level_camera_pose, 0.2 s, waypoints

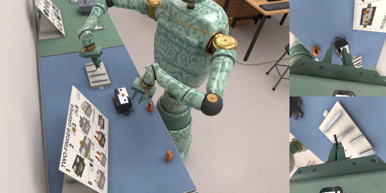R -230 951 1185, 29 95 -8, -94 30 19, 5. L 17 884 847, -32 94 9, -91 -33 23, 27. Base. Camera 1040, 5 71 70, 100 -7 0
R442738546529595492406530519005 L504721462468594509409467523027 B500500500

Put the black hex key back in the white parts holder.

R434751559499600499404499473000 L529726424488599494412487455030
